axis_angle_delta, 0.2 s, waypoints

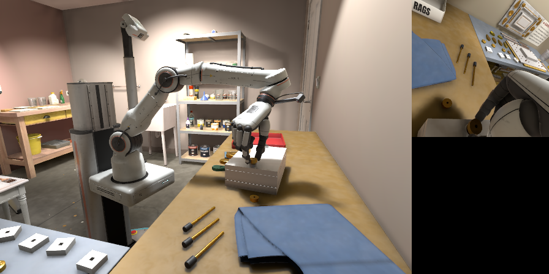R 645 78 119, 0 0 -100, -36 -93 0, 13, tips 22 41 176, 22 89 178, 9 62 105, -14 57 94, -30 55 85. Base. Camera 931 -649 385, -54 81 -24, 84 55 -2

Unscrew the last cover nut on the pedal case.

position: 0.0 0.0 0.0; gripper: 0.9; thumb: 0.0 0.3 0.0; index: 0.0 -0.5 0.0; middle: 0.0 0.0 0.0; ring: 0.0 0.0 0.0; little: 0.0 0.0 0.0
base: 0.0 0.0 0.0
